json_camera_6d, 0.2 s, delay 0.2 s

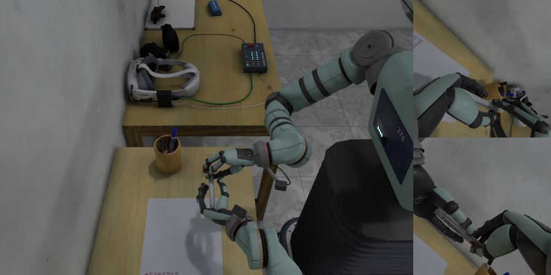R 14 91 800, -66 54 53, -75 -42 -51, 8, tips 12 28 105, 20 47 106, 5 48 105. L 14 117 784, -6 -77 63, 82 -40 -42, 30, tips 12 -18 104, 20 -60 106, 5 -60 105. Camera 843, -1 -65 -76
{"right": {"position": [0.014, 0.091, 0.800], "rotation": [0.051, 0.732, -0.679, -0.749, -0.422, -0.510], "gripper": 0.008, "thumb": [0.012, 0.028, 0.105], "index": [0.020, 0.047, 0.106], "middle": [0.005, 0.048, 0.105]}, "left": {"position": [0.014, 0.117, 0.784], "rotation": [-0.572, -0.491, -0.657, 0.818, -0.398, -0.415], "gripper": 0.030, "thumb": [0.012, -0.018, 0.104], "index": [0.020, -0.060, 0.106], "middle": [0.005, -0.060, 0.105]}}

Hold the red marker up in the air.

{"right": {"position": [0.014, 0.091, 0.799], "rotation": [0.051, 0.732, -0.679, -0.750, -0.421, -0.511], "gripper": 0.000, "thumb": [0.014, 0.039, 0.102], "index": [0.019, 0.040, 0.104], "middle": [0.005, 0.046, 0.103]}, "left": {"position": [0.014, 0.116, 0.785], "rotation": [-0.572, -0.491, -0.657, 0.818, -0.398, -0.415], "gripper": 0.020, "thumb": [0.012, -0.022, 0.104], "index": [0.020, -0.054, 0.106], "middle": [0.005, -0.055, 0.105]}}
